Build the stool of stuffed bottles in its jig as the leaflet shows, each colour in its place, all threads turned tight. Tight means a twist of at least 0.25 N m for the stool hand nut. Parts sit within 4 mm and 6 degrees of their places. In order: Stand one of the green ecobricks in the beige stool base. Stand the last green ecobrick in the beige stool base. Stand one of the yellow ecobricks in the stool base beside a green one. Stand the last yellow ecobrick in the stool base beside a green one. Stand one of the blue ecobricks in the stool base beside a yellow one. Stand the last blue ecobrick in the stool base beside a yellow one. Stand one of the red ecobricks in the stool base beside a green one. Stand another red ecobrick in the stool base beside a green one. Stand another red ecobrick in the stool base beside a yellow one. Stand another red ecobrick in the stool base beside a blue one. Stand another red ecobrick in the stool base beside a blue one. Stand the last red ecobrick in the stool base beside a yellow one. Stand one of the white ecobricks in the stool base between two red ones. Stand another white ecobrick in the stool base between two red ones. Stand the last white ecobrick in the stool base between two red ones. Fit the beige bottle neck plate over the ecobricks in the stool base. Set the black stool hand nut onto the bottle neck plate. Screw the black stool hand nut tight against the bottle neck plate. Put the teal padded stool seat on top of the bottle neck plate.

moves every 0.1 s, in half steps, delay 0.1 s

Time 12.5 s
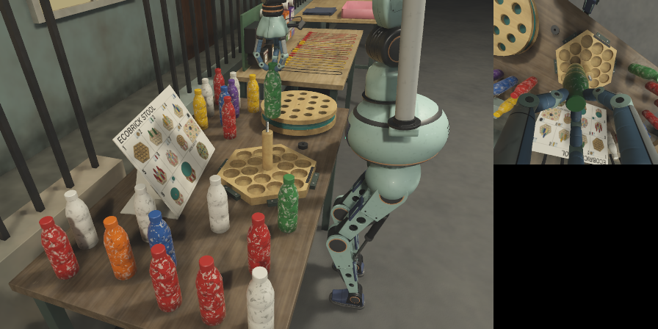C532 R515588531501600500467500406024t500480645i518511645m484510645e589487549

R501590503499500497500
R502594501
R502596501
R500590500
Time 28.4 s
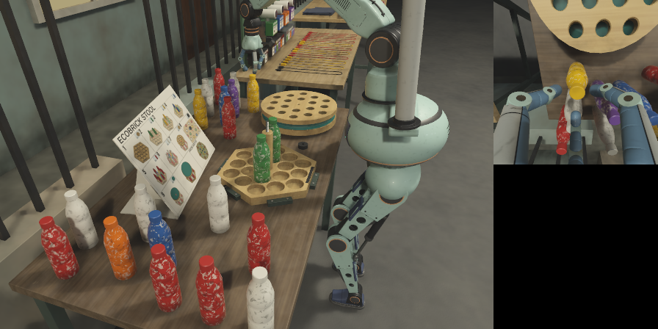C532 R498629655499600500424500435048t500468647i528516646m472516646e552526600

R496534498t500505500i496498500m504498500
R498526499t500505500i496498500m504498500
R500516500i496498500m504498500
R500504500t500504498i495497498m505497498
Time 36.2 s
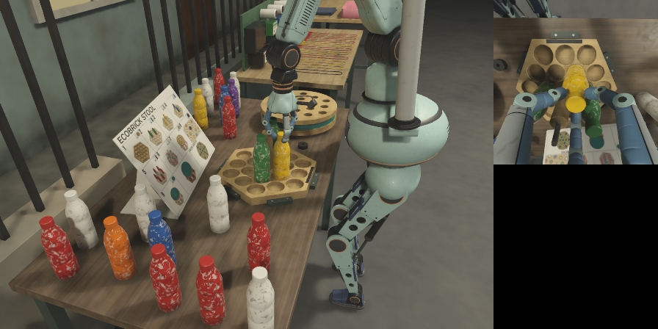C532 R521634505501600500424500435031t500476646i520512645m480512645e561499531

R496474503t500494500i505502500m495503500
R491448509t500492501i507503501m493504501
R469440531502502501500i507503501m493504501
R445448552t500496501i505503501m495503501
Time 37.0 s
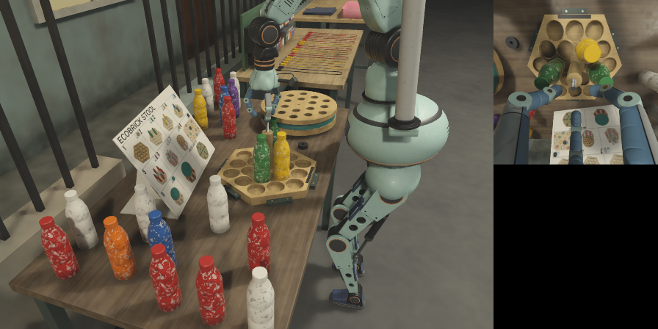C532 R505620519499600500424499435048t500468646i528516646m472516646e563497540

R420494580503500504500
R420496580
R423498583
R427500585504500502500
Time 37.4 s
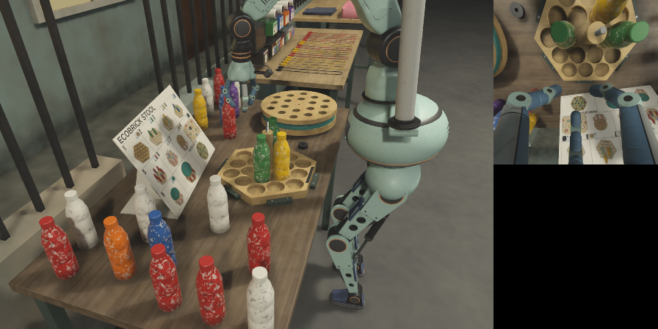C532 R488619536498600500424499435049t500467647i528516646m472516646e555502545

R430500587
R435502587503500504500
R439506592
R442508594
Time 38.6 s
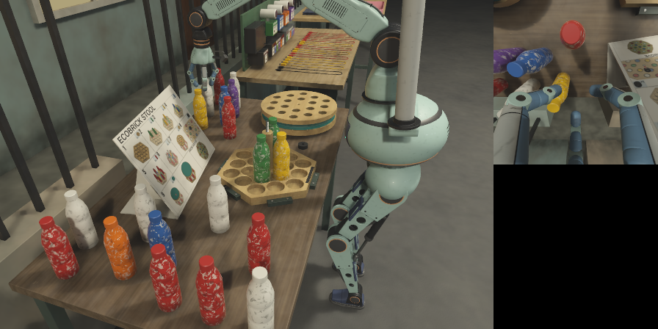C532 R449623599495600502425497434049t500467647i528516646m472516646e530533573

R474508561501500503500
R481506540
R490502518
R497500505
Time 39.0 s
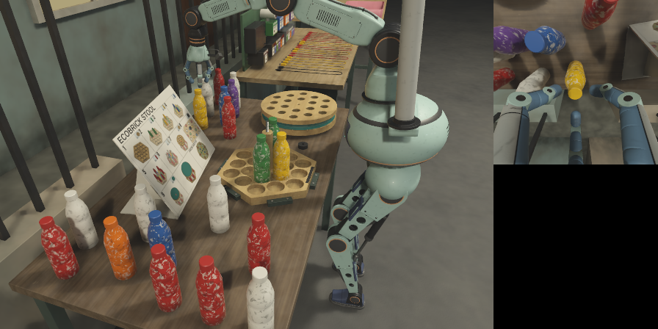C532 R443625613493600502424496435049t500467647i528516646m472516646e526547580

hold
R500500500
hold
hold
R496516500
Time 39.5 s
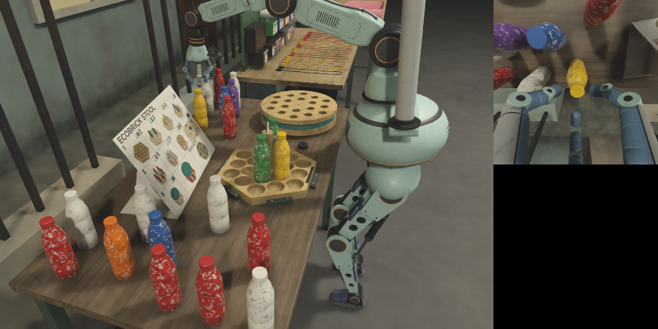C532 R443625614493600503424496435049t500467647i528516646m472516646e526548580

R491532500t500505500i496498500m504498500
R491540500
R493536501t500505500i496498500
R496532500t500505500i496497500m504498500
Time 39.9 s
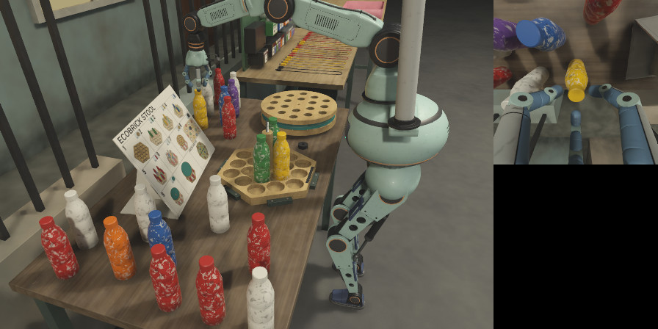C532 R441631614493600503424497435043t500471647i526515646m474515646e525552581

R498526499t500505500i496497500m504498500
R498514499m504498500
Ri498499499m502499499
Rt500507497i491495496m509495496
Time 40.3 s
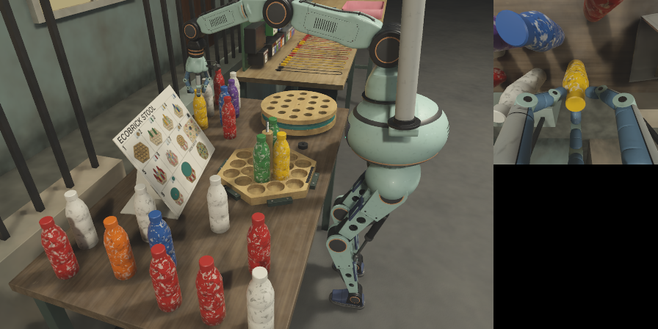C532 R441636613493600503424497435033t500476647i522512646m478513646e524556581

Rt500502499i498499499m502499499
Rt500506497i492496497m507495497
Rt500512496i486492494m514492494
Rt500516493i481489490m519489490
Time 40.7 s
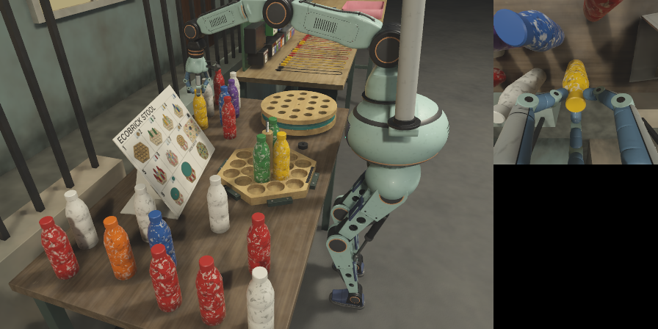C532 R441636613493600503424496435027t500478646i519511645m481511645e524556581

hold
hold
R505474498
R510446494
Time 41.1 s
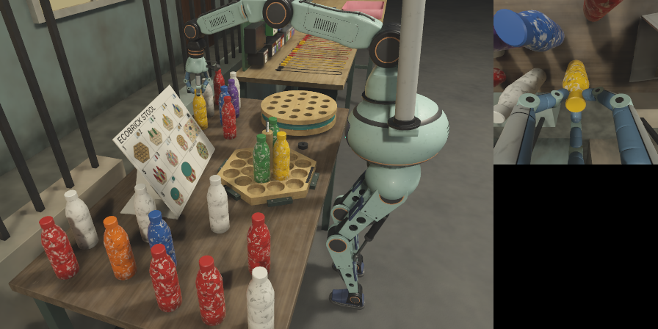C532 R441636613493600503424496435024t500480645i517510645m483510645e524556581

R518420483
R523408469
R529408454501498498500
R533420438
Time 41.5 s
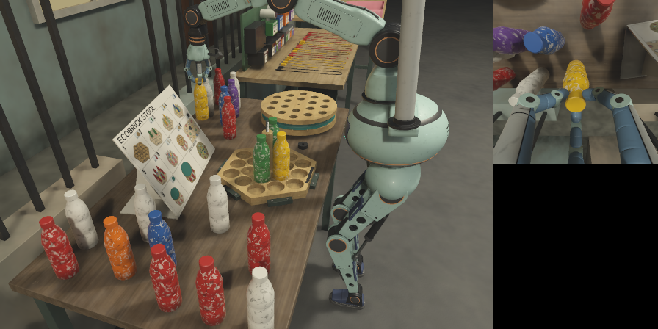C532 R444621610493600503424496435024t500480645i517510645m483510645e528541578

R535432423
R537442415
R537454411
R537458406
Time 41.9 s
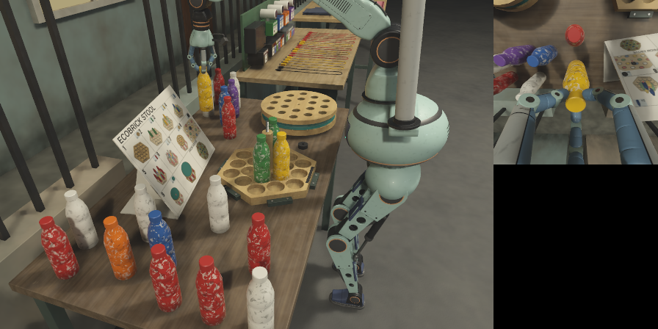C532 R452606594493600503425497434024t500480645i517510645m483510645e537522569

R536460408
R537460406
R537460406
R539460407
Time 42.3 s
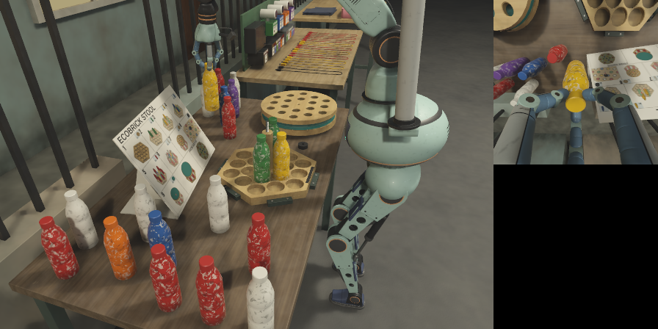C532 R461597573493600504425497434024t500480645i517510645m483510645e546509559

R542462409
R550464411
R557468415
R566474420
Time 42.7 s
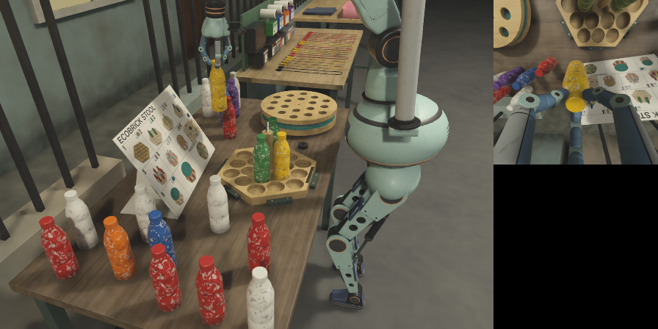C532 R470589553493600504425497434024t500480645i517510645m483510645e557500551

R574480426
R580484432
R581488444
R571492457
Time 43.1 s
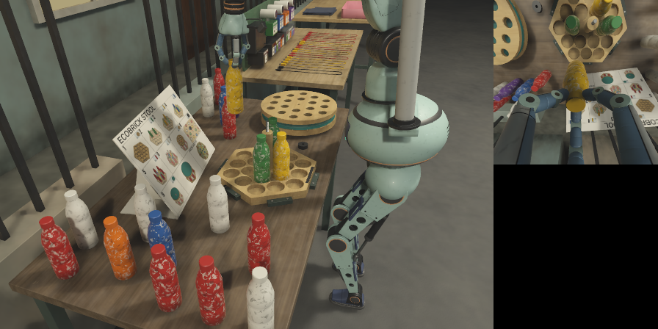C532 R487584537493600504425497434024t500480645i517510645m483510645e571493547

R555496470
R537500482
R519500490
R504498497498500499500
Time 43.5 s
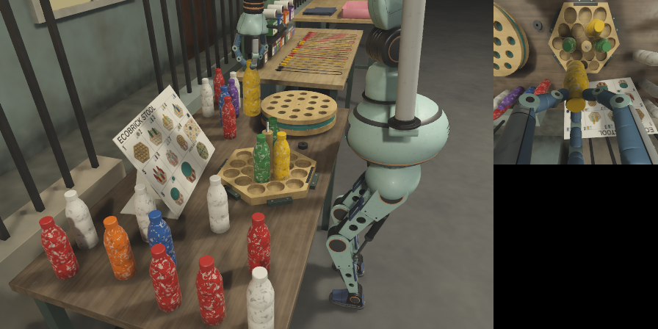C532 R499584530494600503425497434024t500480645i517510645m483510645e581489546

Ri483489490m517489490
R499500502
hold
hold
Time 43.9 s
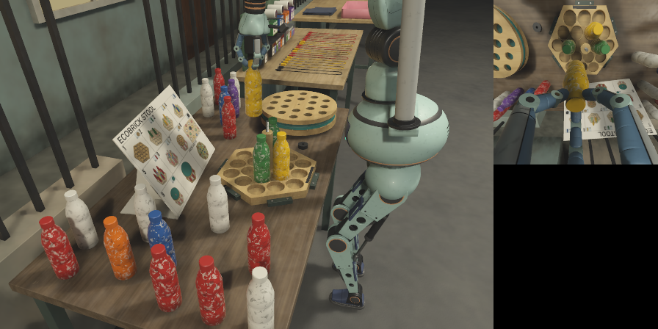C532 R500584529494600503425497434024t500480645i517510645m483510645e581489547

R501520498
R501544498
R499566497
R499580497
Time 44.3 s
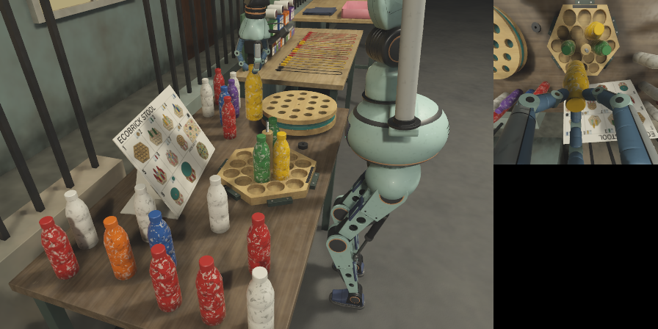C532 R500588529494600503425497434024t500480645i517510645m483510645e580489546

R501590498
R503592499
R503596499
R500590500
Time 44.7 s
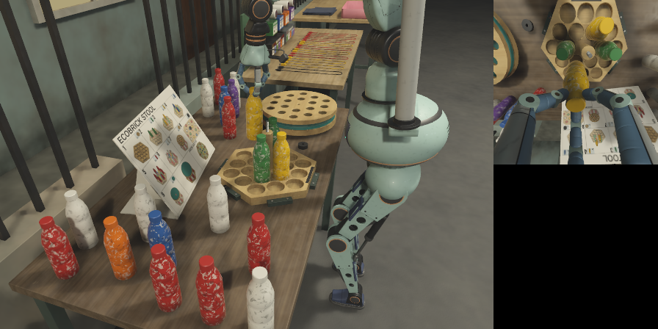C532 R500608529494600503425498434024t500480645i517510645m483510645e570493544

R500580500
R500566500
R503552499
R503538499498498499500
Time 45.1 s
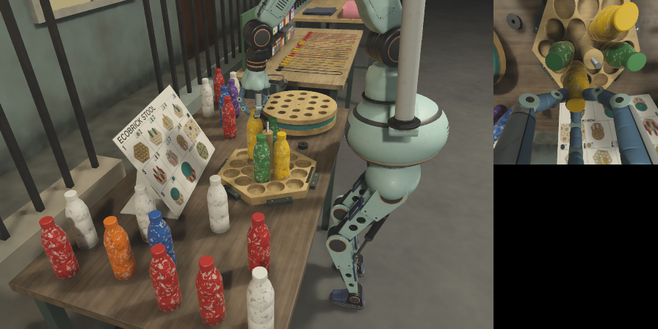C532 R500626529494600503425498434024t500480646i517510645m483510645e559499542

R500530500
R500526500500500500500
R500514500
hold
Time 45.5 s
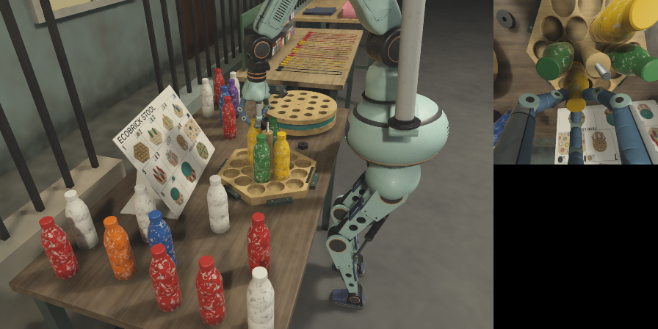C532 R500633529495600503425498434024t500480646i517510645m483510645e554502541

hold
Rt500507497i491494496m508494496
Rt500501500i499500500m501500500
Rt500498500i502501500m498501500
Rt500497500i503502500m498502500
hold
